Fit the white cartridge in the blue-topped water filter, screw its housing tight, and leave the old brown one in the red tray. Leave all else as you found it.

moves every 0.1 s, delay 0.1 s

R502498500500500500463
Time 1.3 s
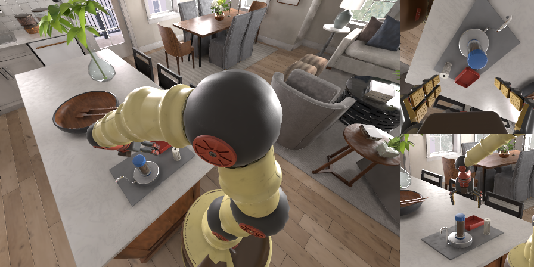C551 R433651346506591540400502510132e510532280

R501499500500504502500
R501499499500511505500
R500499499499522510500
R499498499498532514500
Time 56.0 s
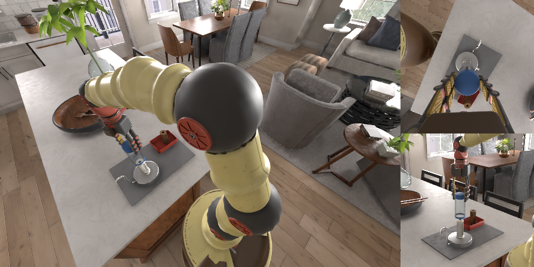C551 R425637342500600501404500528056e507532285

hold
hold
hold
hold
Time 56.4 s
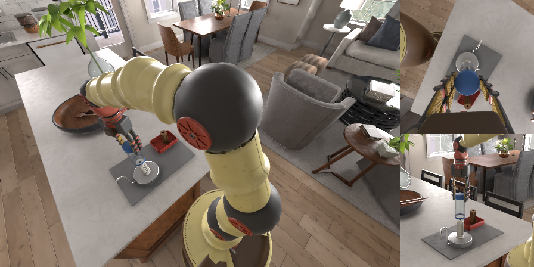C551 R425637342500600500404500528056e507532285

R501506500
R502514500
R502524501
R501530501
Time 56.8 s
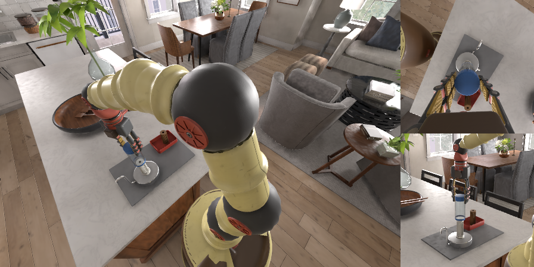C551 R425640342500600500404500528056e506533286

R502534500
R502533500
R502531500
R501527500
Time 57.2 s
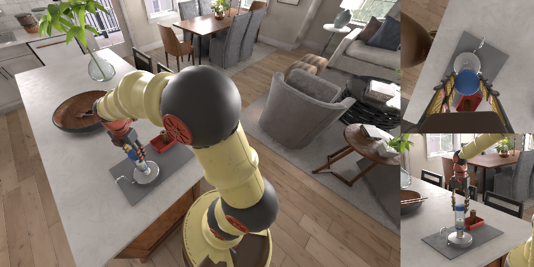C551 R425655342500600500404500528056e501535289

R501519500
R502512500
R502508500
R502505499
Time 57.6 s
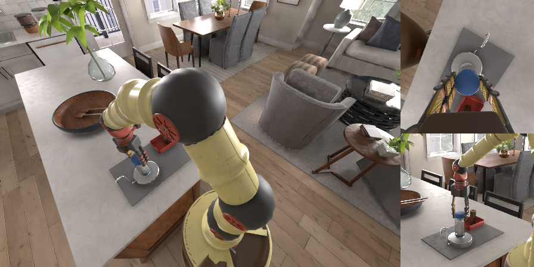C551 R425665342500600500404500528056e498537291

R501502500
hold
hold
R501501500501523501500
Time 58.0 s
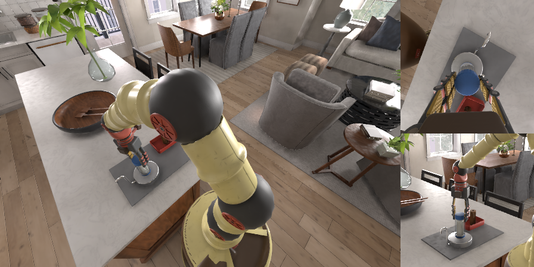C551 R425667342500600500404500528056e496538292

R501501500501546501500
R501501500500554501500
R501501500500555501500
R500501501500555501500
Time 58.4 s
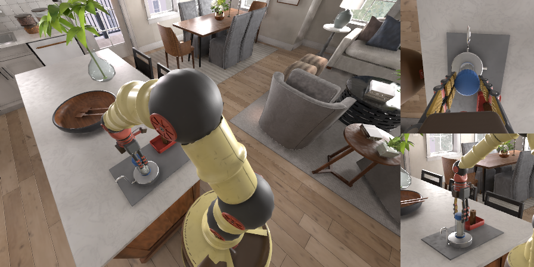C551 R425667342501600500432500573056e496538292

R500501501500555501500
R500501501500555501500
R500501502500555502500
R500501502501555502500
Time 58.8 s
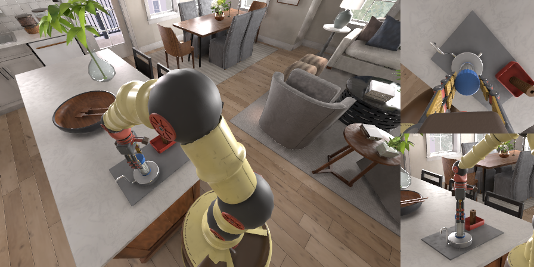C551 R425667342501600500508500600056e495538293

R500501502501555501500
R500501503500555501500
R500501503500555501500
R501501503501555501500
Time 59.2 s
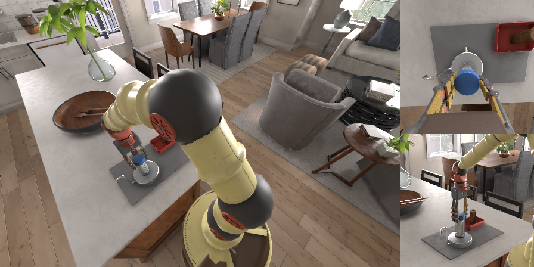C551 R425667342501600500579499561056e495538293

R501501503501555501500
R501501503501555501500
R502501504501555501500
R502501504501555501500
